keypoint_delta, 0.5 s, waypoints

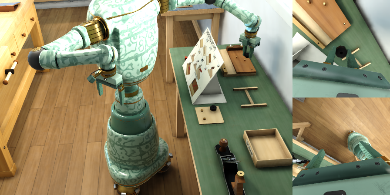R -189 859 1177, -1 100 1, -81 -1 58, 110. L 551 992 1731, 0 100 0, 63 0 -78, 32. Base. Camera 1157, -3 59 80, 100 4 0

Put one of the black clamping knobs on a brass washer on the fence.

R500500500 L505534667508501527493501472 B500500500
